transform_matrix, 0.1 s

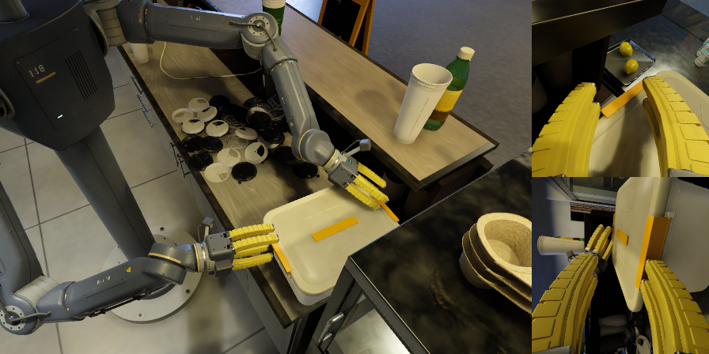R 711 -87 214, 71 68 -17, -11 -14 -98, 57. L 919 184 198, 91 1 -42, 16 -93 33, 56. Camera 854 -445 905, -26 59 -76, 91 42 1
right matrix: 0.695 -0.109 0.711 0.711 -0.719 -0.135 0.682 -0.087 0.022 -0.985 -0.172 0.214; gripper: 0.057
left matrix: 0.391 0.162 0.906 0.919 0.368 -0.930 0.007 0.184 0.844 0.330 -0.423 0.198; gripper: 0.056

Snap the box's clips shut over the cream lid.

right matrix: 0.687 -0.110 0.718 0.720 -0.726 -0.135 0.674 -0.076 0.023 -0.985 -0.173 0.213; gripper: 0.056
left matrix: 0.391 0.162 0.906 0.919 0.373 -0.928 0.005 0.183 0.842 0.336 -0.423 0.196; gripper: 0.055
